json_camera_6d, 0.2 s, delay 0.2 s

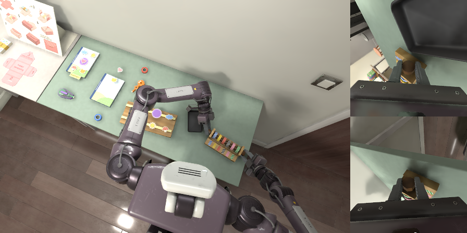R 374 203 1101, -24 -44 87, -45 84 30, 27. L 184 81 1141, 22 88 43, 44 -48 76, 28. Base. Camera 1151, 1 -32 -95
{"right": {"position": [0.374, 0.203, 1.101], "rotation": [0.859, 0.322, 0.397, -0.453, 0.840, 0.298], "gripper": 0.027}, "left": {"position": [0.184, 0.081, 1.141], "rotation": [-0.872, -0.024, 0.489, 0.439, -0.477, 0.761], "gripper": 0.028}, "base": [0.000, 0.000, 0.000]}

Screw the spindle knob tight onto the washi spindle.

{"right": {"position": [0.375, 0.201, 1.103], "rotation": [0.683, 0.618, 0.389, -0.538, 0.786, -0.306], "gripper": 0.017}, "left": {"position": [0.182, 0.082, 1.141], "rotation": [-0.733, -0.203, 0.649, 0.532, -0.765, 0.362], "gripper": 0.020}, "base": [0.000, 0.000, 0.000]}
